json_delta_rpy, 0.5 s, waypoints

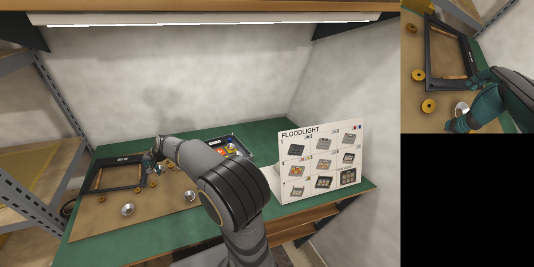R 490 192 92, 1 -1 -100, 81 58 0, 67, tips 13 0 104, 18 79 105, 3 79 105. Base. Camera 21 132 619, 75 -25 -62, -31 -95 0

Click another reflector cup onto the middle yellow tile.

{"arm": {"position": {"x": -108.2, "y": 113.8, "z": -29.1}, "rotation": {"roll": 0.6, "pitch": 0.5, "yaw": 16.3}, "thumb": {"thumb_x": -0.1, "thumb_y": 0.0, "thumb_z": 0.0}, "index": {"index_x": -0.3, "index_y": 0.3, "index_z": 0.0}, "middle": {"middle_x": -0.2, "middle_y": 0.4, "middle_z": 0.1}}, "base": {"forward": 0.1, "left": 0.0, "turn_left": 0.0}}
